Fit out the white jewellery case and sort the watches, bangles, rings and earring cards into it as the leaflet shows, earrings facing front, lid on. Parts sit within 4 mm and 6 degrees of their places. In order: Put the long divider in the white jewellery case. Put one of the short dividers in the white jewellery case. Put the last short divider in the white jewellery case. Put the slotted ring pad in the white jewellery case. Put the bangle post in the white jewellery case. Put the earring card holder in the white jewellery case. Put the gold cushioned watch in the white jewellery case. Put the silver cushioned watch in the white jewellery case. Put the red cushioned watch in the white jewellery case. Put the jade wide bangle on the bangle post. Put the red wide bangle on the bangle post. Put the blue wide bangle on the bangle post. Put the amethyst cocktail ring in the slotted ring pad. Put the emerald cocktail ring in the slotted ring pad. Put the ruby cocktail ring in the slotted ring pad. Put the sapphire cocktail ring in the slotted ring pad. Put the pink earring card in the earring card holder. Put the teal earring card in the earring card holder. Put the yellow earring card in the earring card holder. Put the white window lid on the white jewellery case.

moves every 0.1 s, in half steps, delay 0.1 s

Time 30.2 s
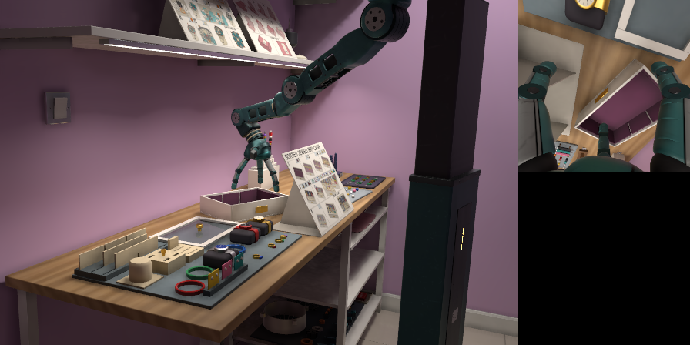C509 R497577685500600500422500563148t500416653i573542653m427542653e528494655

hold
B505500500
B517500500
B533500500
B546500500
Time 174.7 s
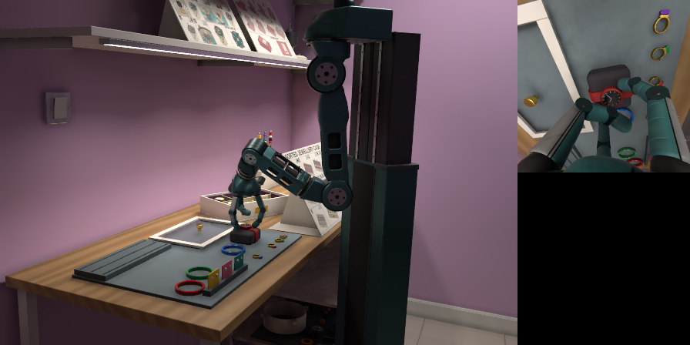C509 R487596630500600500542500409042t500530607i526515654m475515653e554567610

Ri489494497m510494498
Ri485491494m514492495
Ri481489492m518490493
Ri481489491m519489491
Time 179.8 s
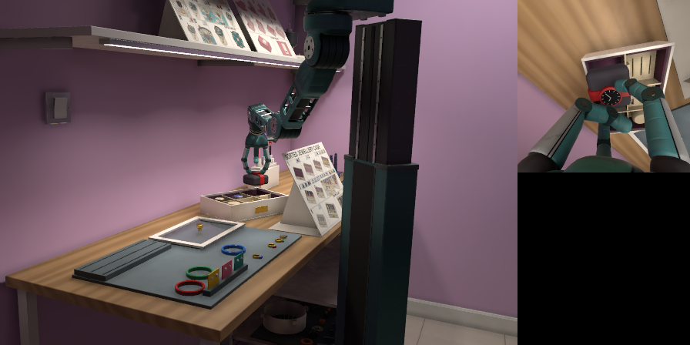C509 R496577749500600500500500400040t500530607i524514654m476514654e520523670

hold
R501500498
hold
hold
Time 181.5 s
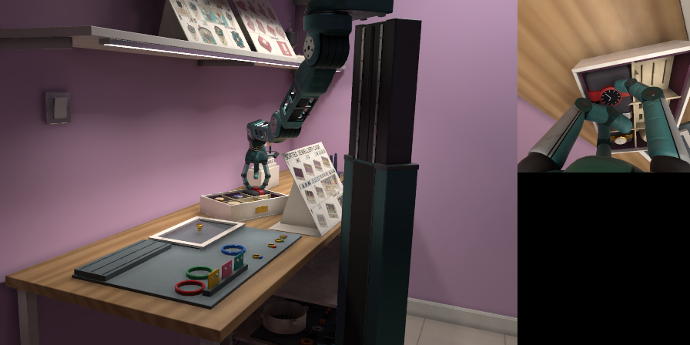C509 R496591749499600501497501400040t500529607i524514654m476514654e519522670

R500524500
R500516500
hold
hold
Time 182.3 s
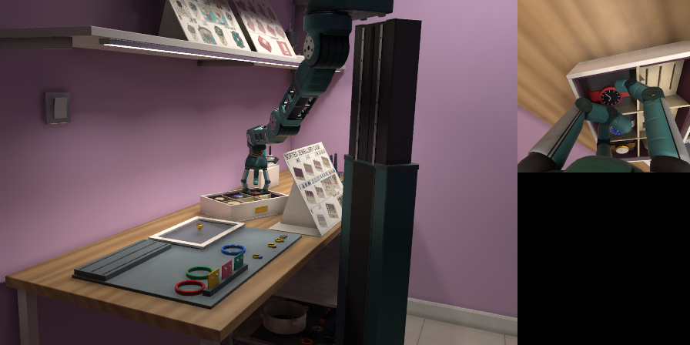C509 R496596749499600501497501400044t500530607i527515654m473515654e519521671

hold
Ri500500499m500500499
Ri497498500m503498500
Ri496498500m504498500
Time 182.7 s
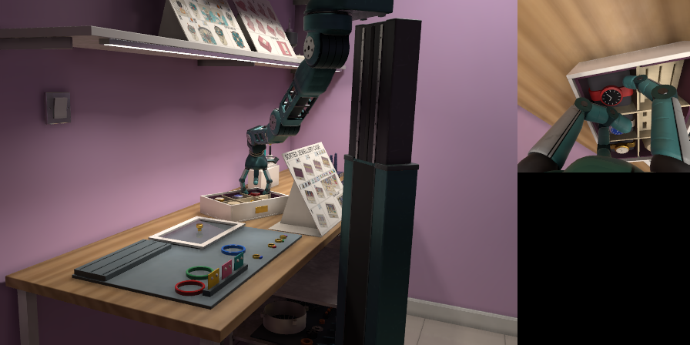C509 R496596749499600501497501400058t500530607i535520653m465520653e519521671

hold
hold
R500494500e499492502
R500482500e499480502
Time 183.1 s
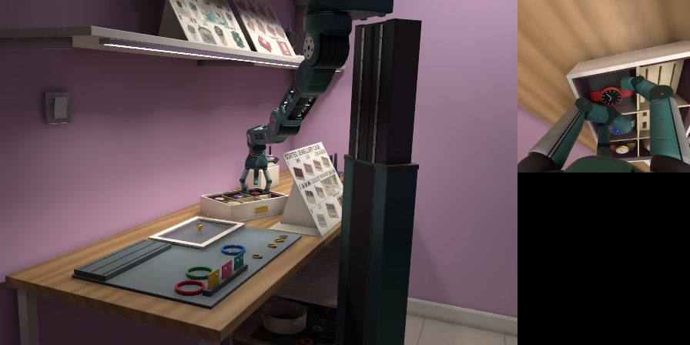C509 R496596749499600501497501400053t500530607i532519653m468519653e519520671

R500466500e499464502
R501458498e499458502
R501462498e499460502
R501480498e499478502
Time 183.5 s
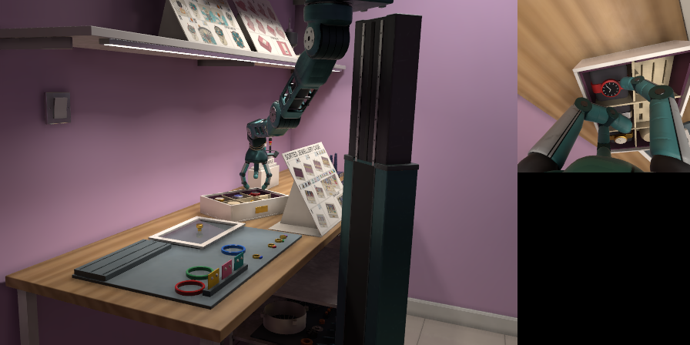C509 R496588749499600501497501400053t500529607i532519653m468519653e519513671

Re499494502
hold
hold
hold
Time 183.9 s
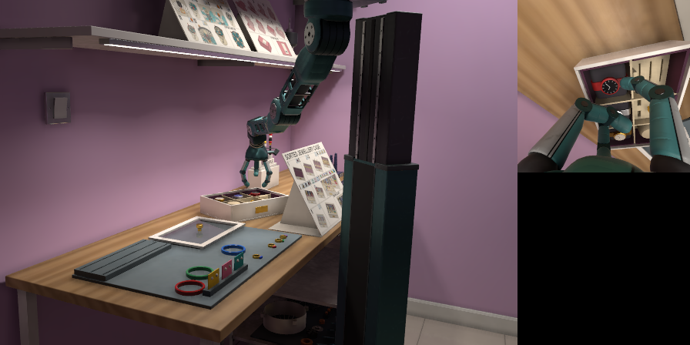C509 R496587749499600501497501400053t500530607i532519653m468519653e519512671

R498496499t500498502i503502499m497501499
R495480496t500474521i501500491m499500491
R486466492498498499500t500452529i496497484m504497484
R463470479497496500500i494496486m506497486
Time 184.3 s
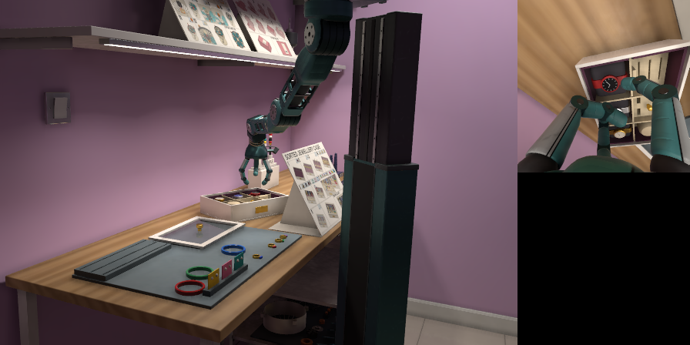C509 R495584748500600501498501400036t500507626i531518645m469518645e518513670

R438484465497494500500t500475511i492496492m508496492
R419500448496492499500i491495497m509495497
R409504438496490499500i491495499m509495499
R407504431496488499500t500502499i498499498m502499498
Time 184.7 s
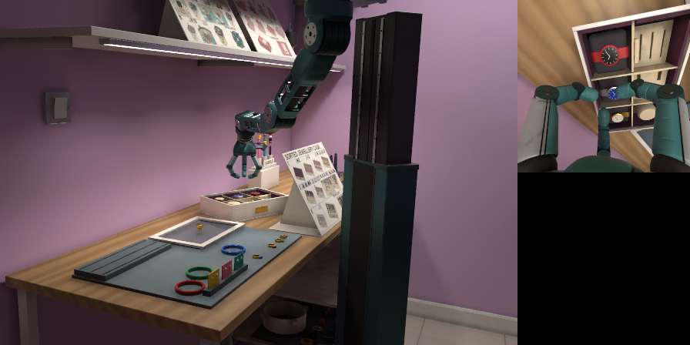C509 R479582738500600498503498400028t500482637i521512637m479512637e512515665

R409502428496490499500t500508495i492495494m508495494
R413504423496490499500t500499500i496498500m504498500
R415504420496490499500t500501498i493496497m507496497
R421504416496490499500t500507495i486492492m514492492
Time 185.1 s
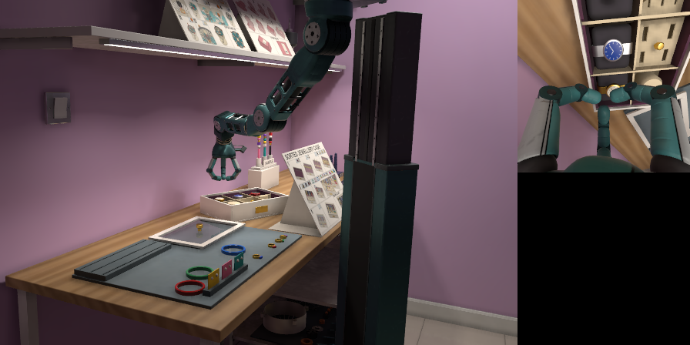C509 R461583722501600495511495401018t500484635i515509634m485509634e504517657

R425502414496490499500t500498502i501501502m499501502
R428502410496490499500i504502505m496502505
R432502405496490499500m493504506
R436502403496490499500t500497501
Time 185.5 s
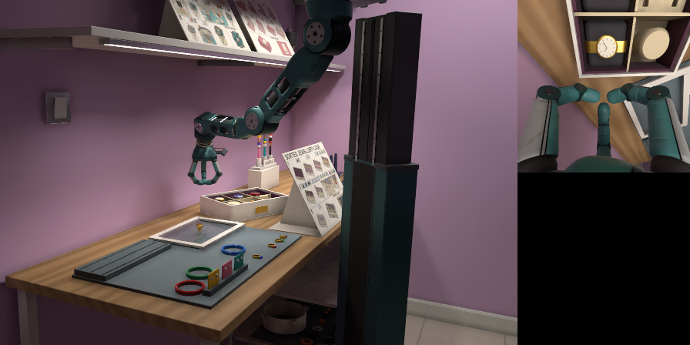C509 R445584703502600493518493402017t500483636i515508636m485508636e497519648

R442502402498490499500
R447500399498490499500
R450502394498490499500
R453500393498490499500
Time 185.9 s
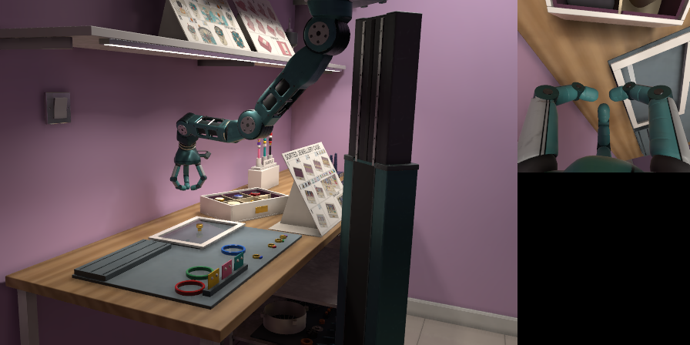C509 R433584682504600492525492404019t500482636i516509637m485509636e493521638

R459500393498490499500
R466502390498490499500
R472502388498492499500
R477500386498492499500
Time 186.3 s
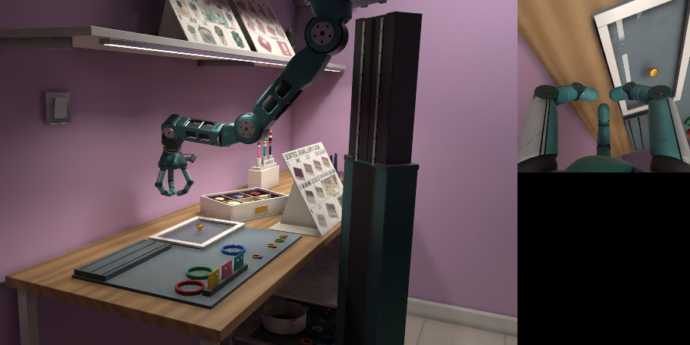C509 R426584662505600493531491405019t500482636i516509637m485509636e491522629

R481498384498490499500
R488500385500490500500
R492500386500492500500
R498498385501492498500
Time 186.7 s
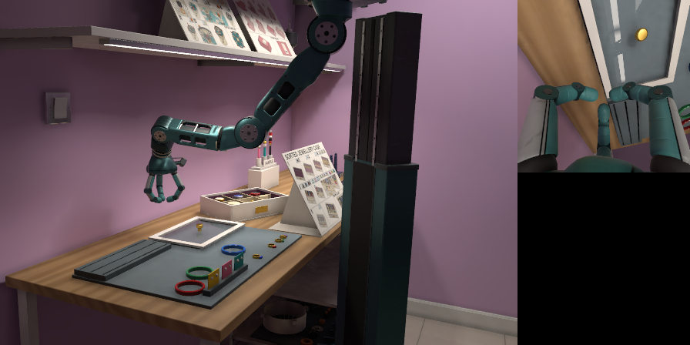C509 R423584638506600493537491408019t500482636i516509637m485509636e491525618

R505498385501492498500
R512498383500490500500
R517498387500490500500
R522498386502492501500
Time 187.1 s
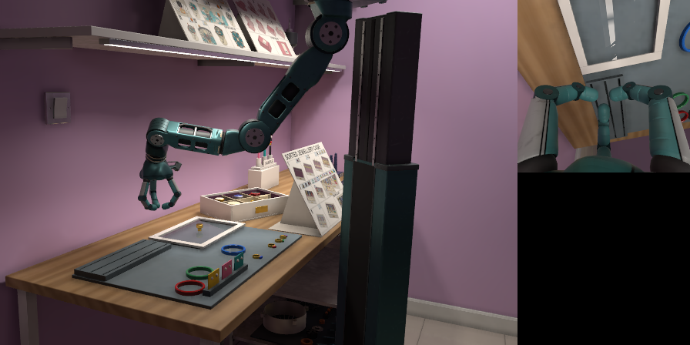C509 R424583610506600495544493410019t500482636i516509637m485509636e494527605

R528498388502492501500
R535498388502490501500
R540496392502490501500
R548496395500492503500
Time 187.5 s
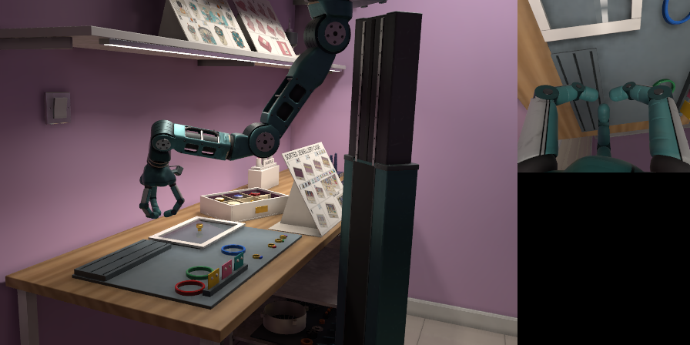C509 R431583587505600497550495413019t500482636i516509637m485509636e499529595

R552496396500492503500
R558498401500492503500
R560500405502492504500
R559516417502492504500
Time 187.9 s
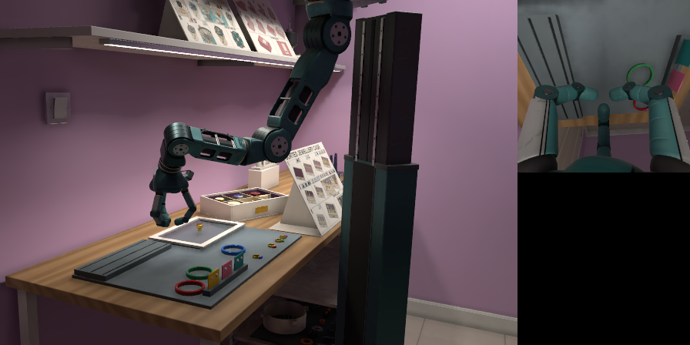C509 R443582566502600499555498416019t500482636i516509637m485509636e507530588

R555538431500492503500
R540570455
R521590476499498502500
R509584492
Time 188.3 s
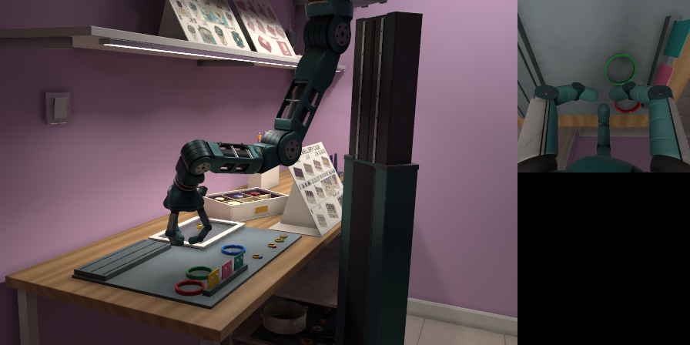C509 R452595555500600500558500418019t500482636i516509637m485509636e511531584

R502562497
R501532498
hold
hold
